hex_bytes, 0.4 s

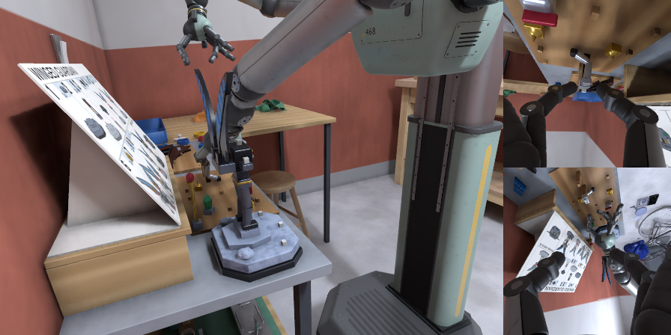R -160 0 986, 2 81 -59, 100 -1 1, 56, tips 0 -38 145, 23 101 131, 0 36 147, -23 101 131. L -123 256 777, -36 68 64, -87 1 -50, 24, tips 0 21 145, 23 -102 129, 0 -20 146, -23 -101 131. Base. Camera 345, -3 34 94, 100 8 0

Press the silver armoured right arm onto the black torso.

8008008008008008008C480080080080080080080080080080080080080780995A7D18167EDCEB800800800800800800800800800800800800800800800
